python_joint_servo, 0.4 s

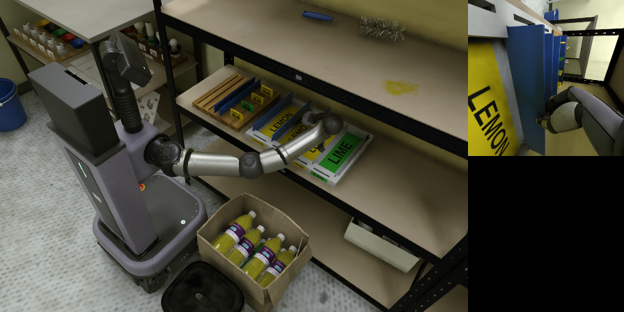R joints 106 68 97 46 131 91 60, 537 -442 663, 65 6 -76, -4 100 4, 1, tips 12 33 104, 17 46 105, 3 47 106, -10 40 102. Torso joints 296. Base. Camera -378 -817 1521, 52 43 -74, 64 -77 0
arm.servo_j([1.850, 1.190, 1.696, 0.795, 2.285, 1.591, 1.055])
arm.gripper.move(0.001)
arm.move_thumb(0.012, 0.033, 0.104)
arm.move_index(0.017, 0.046, 0.105)
arm.move_middle(0.003, 0.047, 0.106)
arm.move_ring(-0.010, 0.040, 0.102)
torso.move(0.296)
base.move(0.000, 0.000, 0.000)

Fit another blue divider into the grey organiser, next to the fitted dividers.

arm.servo_j([1.824, 1.211, 1.692, 0.827, 2.300, 1.566, 1.044])
arm.gripper.move(0.000)
arm.move_thumb(0.011, 0.039, 0.102)
arm.move_index(0.017, 0.041, 0.103)
arm.move_middle(0.003, 0.043, 0.104)
